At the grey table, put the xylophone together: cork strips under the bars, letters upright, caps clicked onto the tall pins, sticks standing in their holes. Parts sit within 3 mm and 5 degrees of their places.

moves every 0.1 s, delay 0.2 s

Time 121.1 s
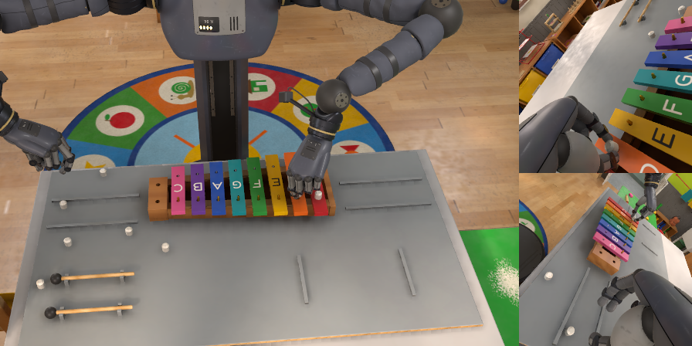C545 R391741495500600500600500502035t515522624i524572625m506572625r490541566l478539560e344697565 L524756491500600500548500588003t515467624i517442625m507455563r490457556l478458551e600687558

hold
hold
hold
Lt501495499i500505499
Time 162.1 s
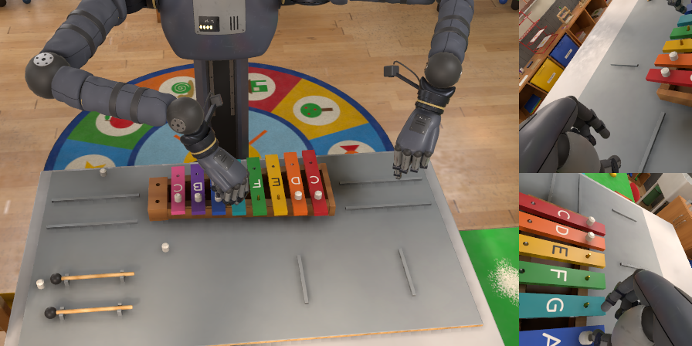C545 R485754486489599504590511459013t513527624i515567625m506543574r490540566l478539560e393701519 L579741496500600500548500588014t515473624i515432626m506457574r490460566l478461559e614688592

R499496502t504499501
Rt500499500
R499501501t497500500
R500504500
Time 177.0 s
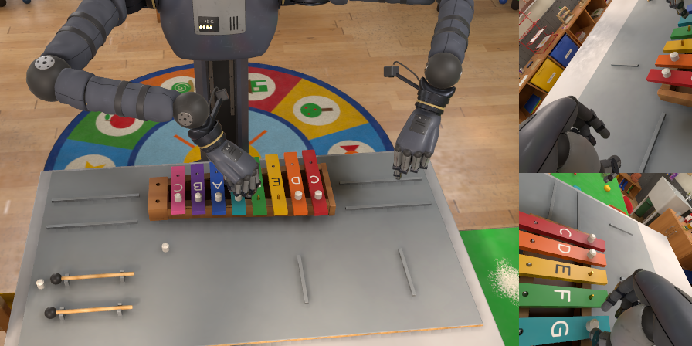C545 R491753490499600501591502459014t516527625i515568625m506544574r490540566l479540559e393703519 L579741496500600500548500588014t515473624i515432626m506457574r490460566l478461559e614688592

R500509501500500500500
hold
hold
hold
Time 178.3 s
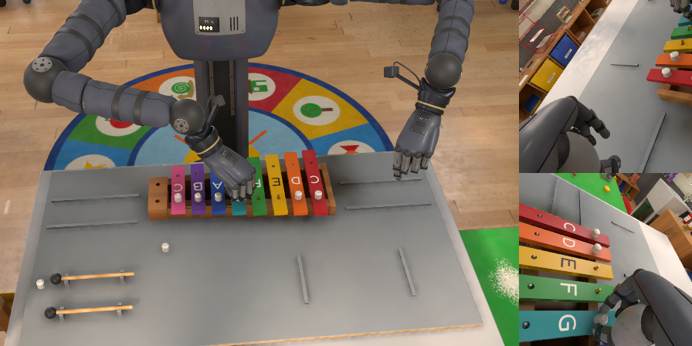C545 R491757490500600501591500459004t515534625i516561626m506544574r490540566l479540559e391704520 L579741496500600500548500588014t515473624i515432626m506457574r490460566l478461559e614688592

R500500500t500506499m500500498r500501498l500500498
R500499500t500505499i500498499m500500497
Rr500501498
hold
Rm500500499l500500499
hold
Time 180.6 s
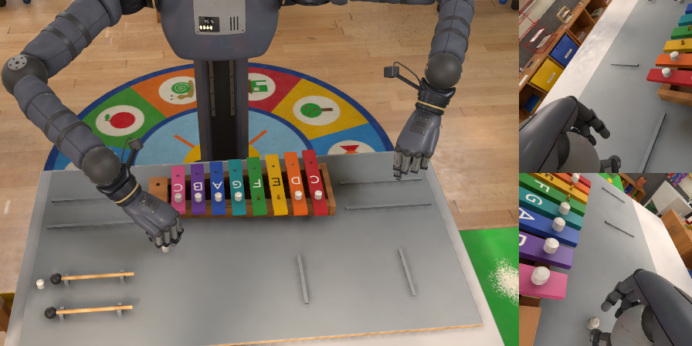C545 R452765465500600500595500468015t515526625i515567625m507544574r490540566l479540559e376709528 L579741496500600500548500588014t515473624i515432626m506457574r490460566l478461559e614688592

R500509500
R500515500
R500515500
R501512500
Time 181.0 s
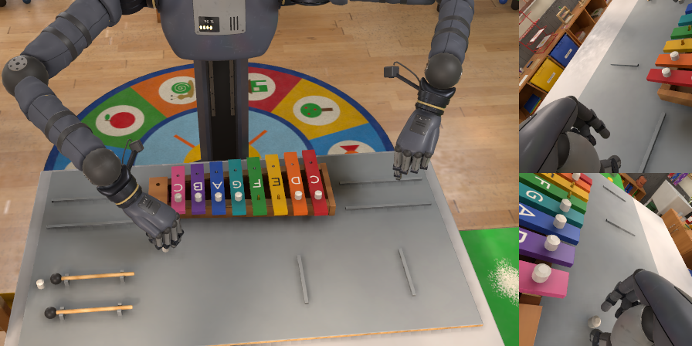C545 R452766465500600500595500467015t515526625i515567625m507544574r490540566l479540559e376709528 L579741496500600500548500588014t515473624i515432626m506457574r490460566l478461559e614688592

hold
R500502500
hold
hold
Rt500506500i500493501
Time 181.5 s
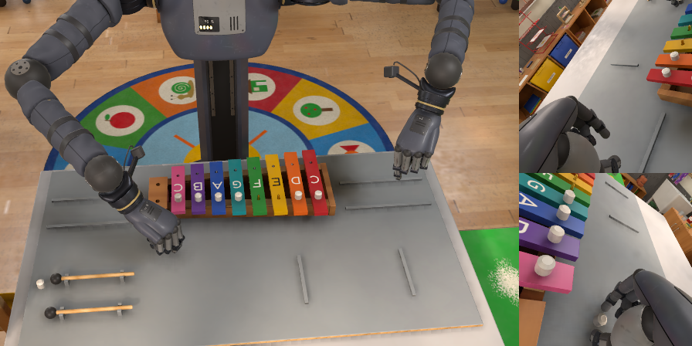C545 R452770465500600500595500467015t515526625i515567625m507544574r490540566l479540559e377712528 L579741496500600500548500588014t515473624i515432626m506457574r490460566l478461559e614688592

Ri501490501
Rt500506500i500494500
Rt500505500i501492499
Rt500505500
Rt500504499i501491498
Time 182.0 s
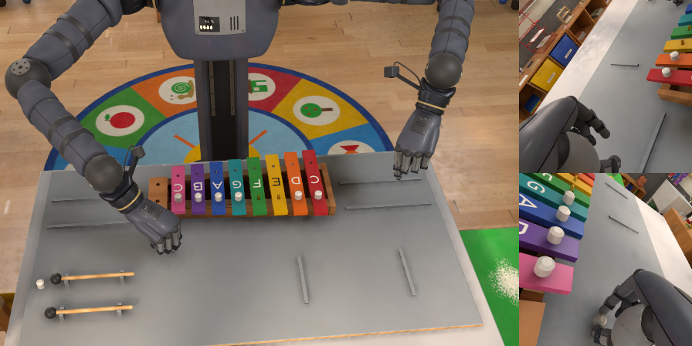C545 R453770465500600500595500467007t515531625i515562627m507544574r490540566l479540559e377712528 L579741496500600500548500588014t515473624i515432626m506457574r490460566l478461559e614688592

Rt500507497i502487496m500500497r500500498l500500498
R499503500t500508497i502487496r500500497
R500496500t501509497m500500497l501500497
R502484501m500500497r500500497
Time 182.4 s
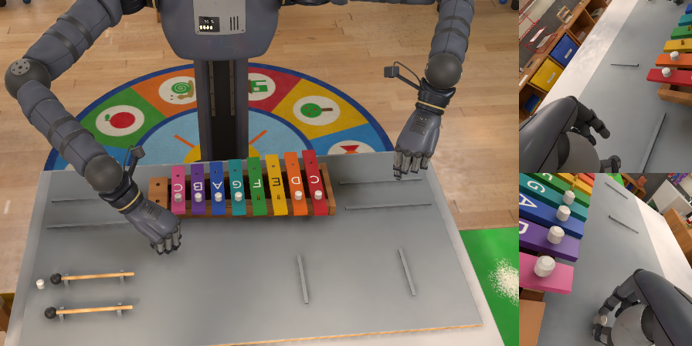C545 R452770465500600500595500467003t515533624i516559626m507544573r490540565l479540558e377712528 L579741496500600500548500588014t515473624i515432626m506457574r490460566l478461559e614688592

R513472506m500500497r500500497l501501498
R531468516t501510497m500500497l500500498
R546472524m500500497r500500497l500500498e512483489
R554479528e520484485
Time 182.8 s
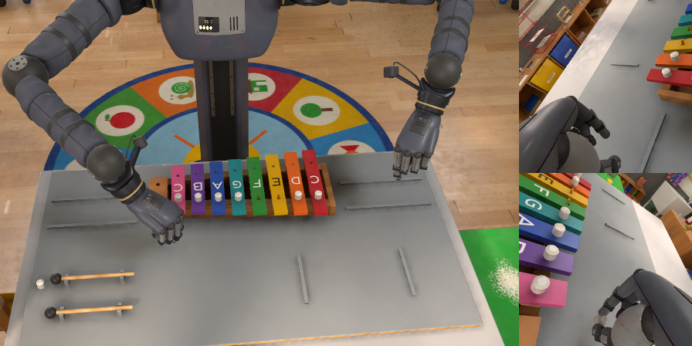C545 R456762467500600500594500467003t515533624i516558626m507544569r490540561l479540555e376709528 L579741495500600500548500588014t515473624i515432626m506457574r490460566l478461559e614688592

R557484528t501509497m500500497r500501497l500501498e525487484
R557486529e529489484
R556487529m500500497l500501498e534491484
R555490529e537492485
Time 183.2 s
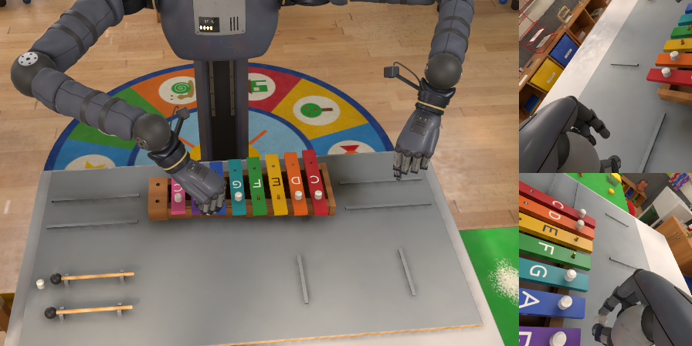C545 R479753478500600500595500467003t515533624i516558626m507544566r490540558l479540553e384703523 L579741496500600500548500588014t515473624i515432626m506457574r490460566l478461559e614688592

R546499524m500501498r500501499e531495489
R530510515
R514513507
R504508503r499501499l500501499
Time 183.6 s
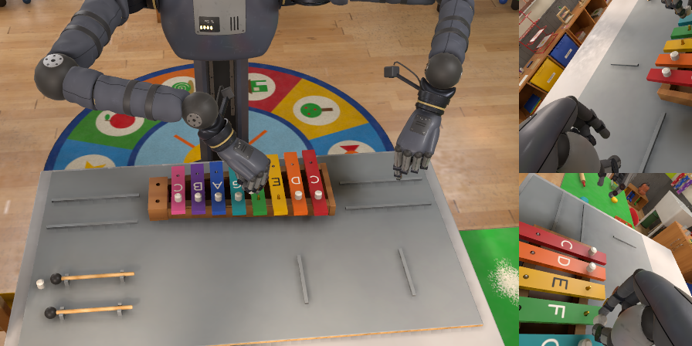C545 R500750490499600500595501468003t515533624i516558626m507545563r490541557l478541552e398700517 L579741496500600500548500588014t515473624i515432626m506457574r490460566l478461559e614688592

hold
hold
hold
R500506500
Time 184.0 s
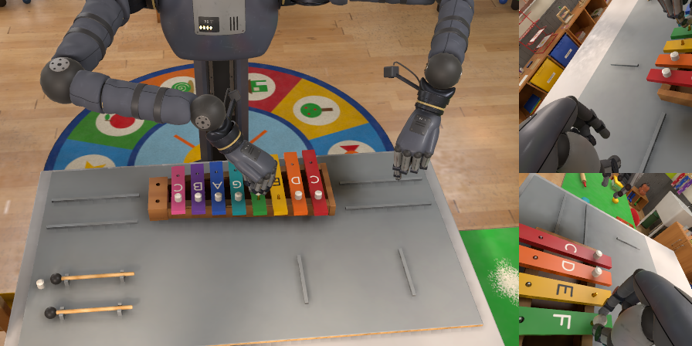C545 R502753491500600500595500467003t515533624i516558626m507545563r490542556l478542551e401702516 L579741496500600500548500588014t515473624i515432626m506457574r490460566l478461559e614688592

R500510499500500499500
R500511500
R500509500
R500506500
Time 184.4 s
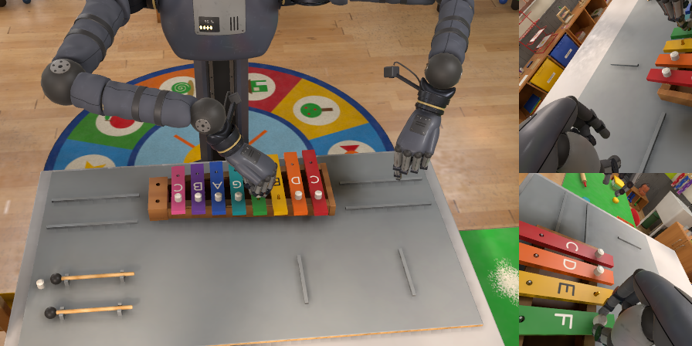C545 R502755491500600500595500467003t515533624i516558626m507545563r490542556l478542551e401703516 L579741496500600500548500588014t515473624i515432626m506457574r490460566l478461559e614688592

hold
hold
Rt501505499i501495499
Rt500499500i500499500
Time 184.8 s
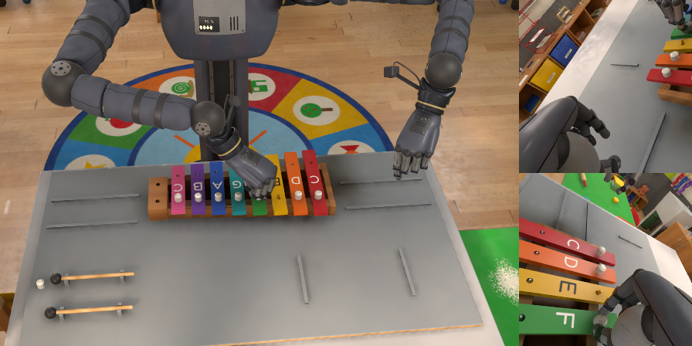C545 R502757491501600500595499467003t515533624i516558626m507545563r490542556l478542551e401704517 L579741496500600500548500588014t515473624i515432626m506457574r490460566l478461559e614688592

Rt500498500i500501500
Rt500497500i500503500
Rt500497500i499504500
Rt500494500i499509499m500500502r500499502l500499501
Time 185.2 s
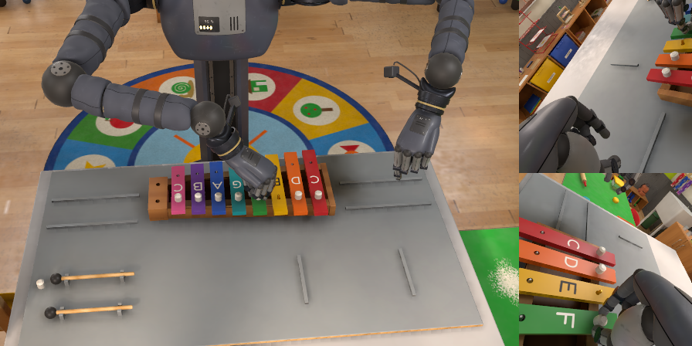C545 R502757491501600500595499467006t515531624i516559626m507545563r490542556l478542551e401704517 L579741496500600500548500588014t515473624i515432626m506457574r490460566l478461559e614688592

Rt500496500i499507499m500498506r501497503l501497503
Rt500498500m500499504r500499506l500499504
Rm499499507r500499504l500499503
Rm499500505r500500503l500499506
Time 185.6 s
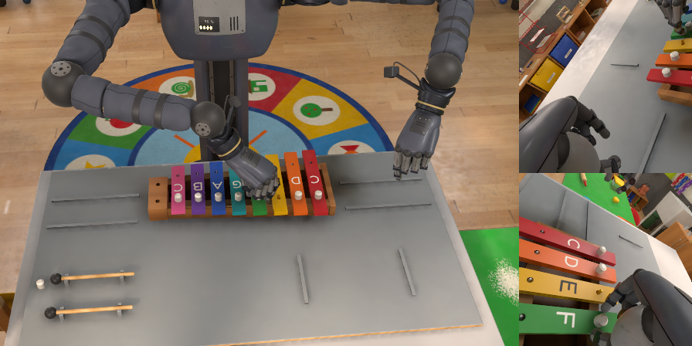C545 R502757491501600500595500467014t515526624i515567625m507544567r490540558l478540553e401704517 L579741496500600500548500588014t515473624i515432626m506457574r490460566l478461559e614688592

R500497500500501500500m499500505r500500502
R499492500500503500500m500500502r500500502
R502489498501505502500m500500502r500500502
R508489495503507505500r500500502
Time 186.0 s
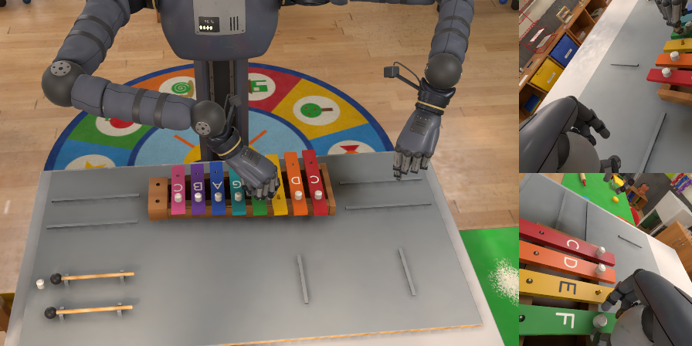C545 R502756491501600500594500466014t515526624i515568625m506544572r490540563l478539559e401704517 L579741496500600500548500588014t515473624i515432626m506457574r490460566l478461559e614688592

R513493492504506507500r500500502l501500500
R514499492503503507500r500500502
R510503494502500505500m500500501
R504505497
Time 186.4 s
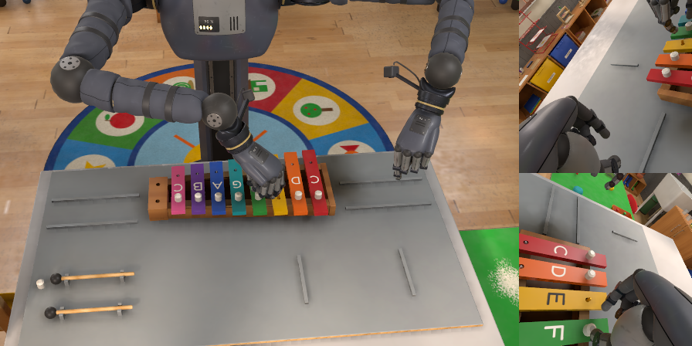C545 R505752489495600504591506459014t515526624i515568625m506543573r490540565l478539559e407700515 L579741496500600500548500588014t515473624i515432626m506457574r490460566l478461559e614688592

R500507500
R499510500
R499512500
R499517500
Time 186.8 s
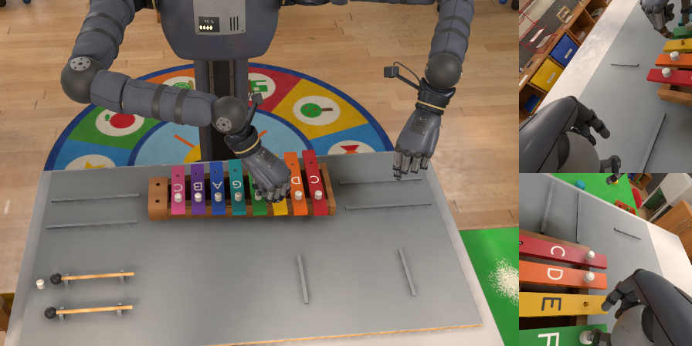C545 R507753487490599505591511459014t515526624i515568625m506543574r490540566l479539559e412700514 L579741496500600500548500588014t515473624i515432626m506457574r490460566l478461559e614688592

R499519500
R498518500t501500501
hold
hold
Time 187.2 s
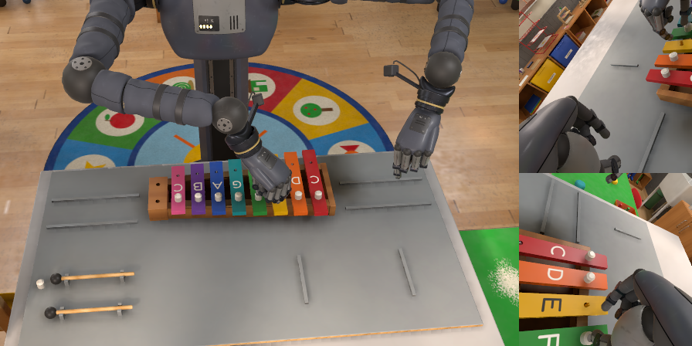C545 R508754487490599505591511459015t514526624i515568625m506543574r490540566l479539559e413701514 L579741496500600500548500588014t515473624i515432626m506457574r490460566l478461559e614688592

R498511500t502501501
R498505500e496497500
R498500500t502501501
R497497501t502500501
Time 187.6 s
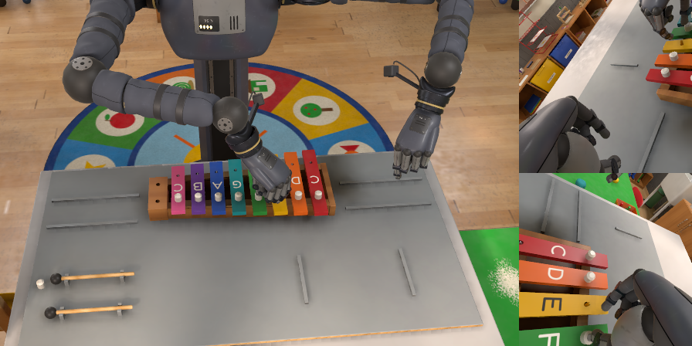C545 R507754487489599506591512459014t514526624i515568625m506543574r490540566l479539559e413700514 L579741496500600500548500588014t515473624i515432626m506457574r490460566l478461559e614688592

R492495505497500495500
R486496508495500492500t500499500
R485503509496500492500t499500499
R489510507498500495500
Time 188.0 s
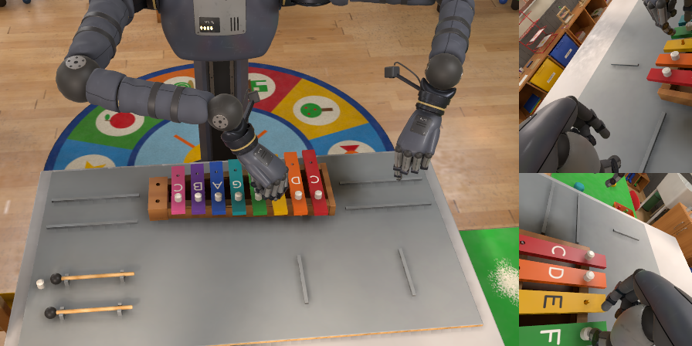C545 R506752488492600504591509459014t516527625i515568625m506543574r490540566l479539559e410699514 L579741496500600500548500588014t515473624i515432626m506457574r490460566l478461559e614688592

R495514503499500498500
R500513501
R501509501
R500504500
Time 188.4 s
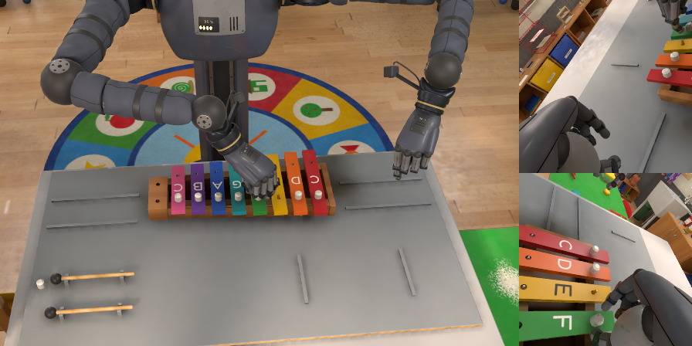C545 R502756491500600500591500459014t515527624i515568625m506543574r490540566l479539559e401703516 L579741496500600500548500588014t515473624i515432626m506457574r490460566l478461559e614688592

hold
hold
hold
hold
hold
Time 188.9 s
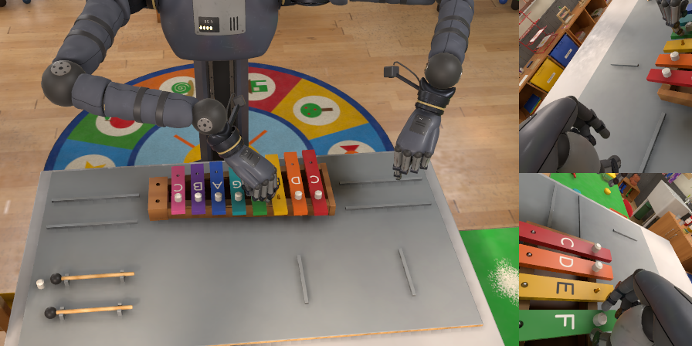C545 R502757491500600500591500459014t515527624i515568625m506543574r490540566l479539559e401704517 L579741496500600500548500588014t515473624i515432626m506457574r490460566l478461559e614688592

R500500500
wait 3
Rt499504500i500496500
hold
Rt500504500i500496500
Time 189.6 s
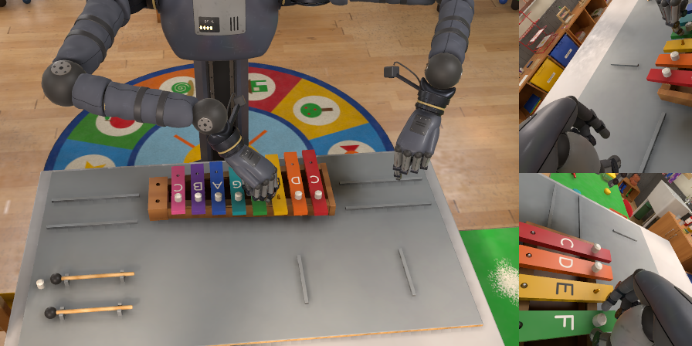C545 R502757491500600500591500459014t515527624i515568625m506543574r490540566l479539559e401704516 L579741496500600500548500588014t515473624i515432626m506457574r490460566l478461559e614688592

Rt500504500i500496500
Ri500496500
Rt500503500i500496500
Rt500499500i500495500
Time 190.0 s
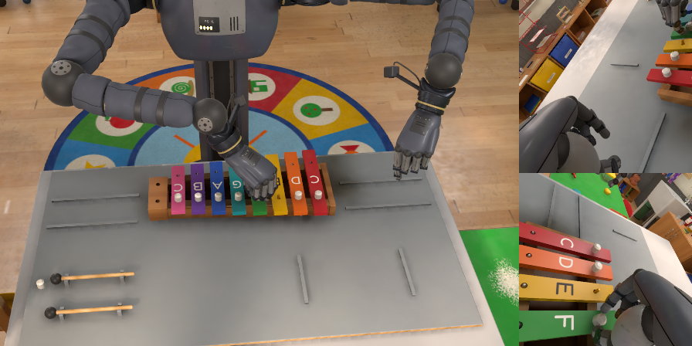C545 R502757491500600500591500459007t515531624i515564625m506543574r490540566l479539559e401704516 L579741496500600500548500588014t515473624i515432626m506457574r490460566l478461559e614688592

Ri500495500
Rt500501500i500499500
Rt500504499i500498499m500500498r500501499l500500499
R500500501i500497499m500500497r500501498l500501498
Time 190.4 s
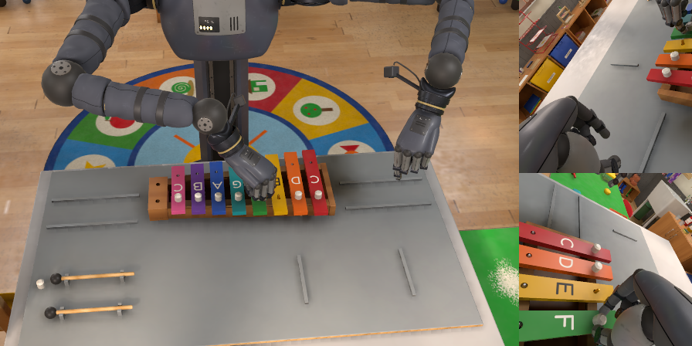C545 R502757490500600500591500459005t515531624i515560626m506543574r490540566l479539559e401704516 L579741496500600500548500588014t515473624i515432626m506457574r490460566l478461559e614688592

R500499501t500504499
R500498500m500500498r500500498
R500499500t501503500r500500498l500500499
Rm500500499
hold
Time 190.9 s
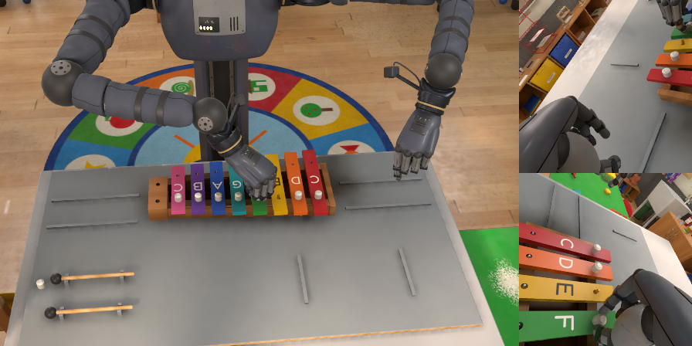C545 R502756491500600500591500459004t515533624i515560626m506543572r490541564l479540558e401704516 L579741496500600500548500588014t515473624i515432626m506457574r490460566l478461559e614688592

hold
R497488499500501500500t500502499i500498499
R490478496500503500500t500500499i500499500e489482501
R471480488500507500500t500497500i500502500
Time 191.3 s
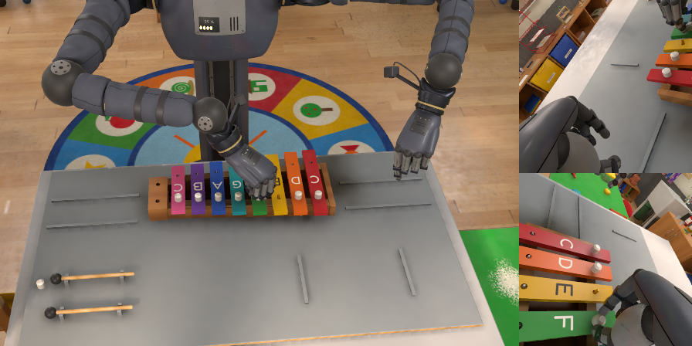C545 R502756491500600500591500459004t515533625i515560626m506544571r490541563l478540557e401704516 L579741496500600500548500588014t515473624i515432626m506457574r490460566l478461559e614688592

R452491480500512500500t500491500i499510500m500500502r500500502l500500501
R440501474501514499500t500493501i499509500l500500502
R437507472500515500500i499506500m500500502
R437510472500516500500t500499500i500502500m500500502r500500502e462498520
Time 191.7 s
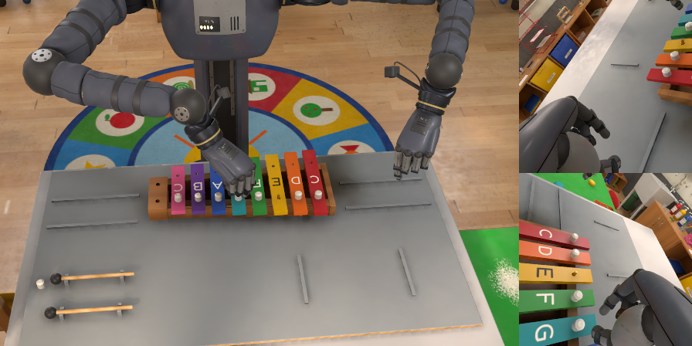C545 R491749486500600500587500450007t515531624i516561626m506544571r490541563l478540557e392699519 L579741496500600500548500588014t515473624i515432626m506457574r490460566l478461559e614688592

R438509473500516500500l501500501
R438509473500515500500
R437510472500515501500
R437510472500515501500
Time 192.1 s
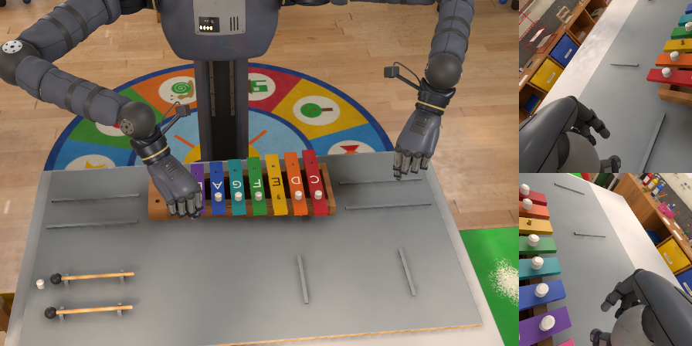C545 R461752472501600500571500430014t515526624i515567625m506544574r490541566l479540559e375699527 L579741496500600500548500588014t515473624i515432626m506457574r490460566l478461559e614688592

R437509472500516500500e480497517
R438509473500516500500
R438508472500515500500
R438510473500515500500
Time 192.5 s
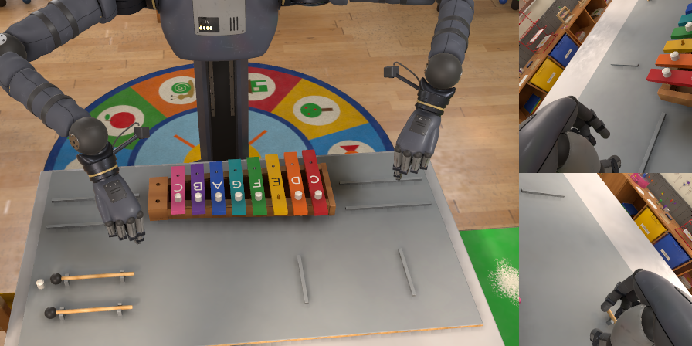C545 R434756460501600500553500415014t515526624i515567625m506544574r490541566l479540559e365700535 L579741496500600500548500588014t515473624i515432626m506457574r490460566l478461559e614688592

R437510472500515501500
R439511473500515501500e497499504
R444511475499514500500
R457512481499511500500
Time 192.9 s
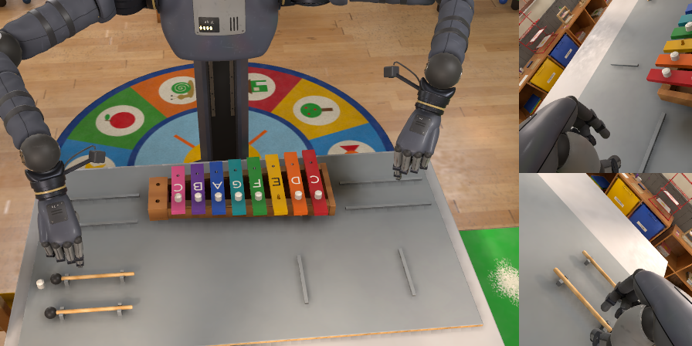C545 R408759448501600501533501406014t515526624i515567625m506544574r490541566l479540559e361701539 L579741496500600500548500588014t515473624i515432626m506457574r490460566l478461559e614688592

R473514488500507501500
R488509494500503501500
R496504498
hold
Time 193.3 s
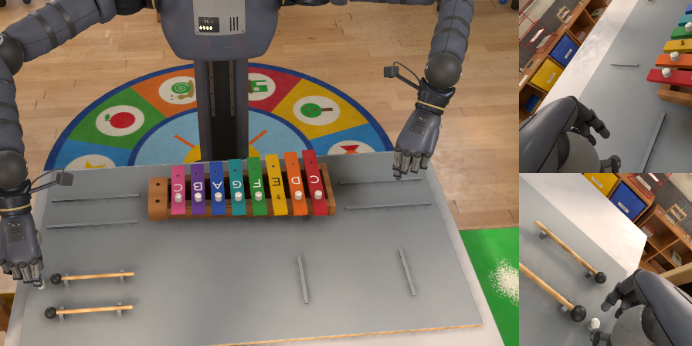C545 R392764440501600501520501402014t515526624i515567625m506544574r490541566l479540559e362703539 L579741496500600500548500588014t515473624i515432626m506457574r490460566l478461559e614688592

hold
R500509501
R500516501
R501517500
R501512500
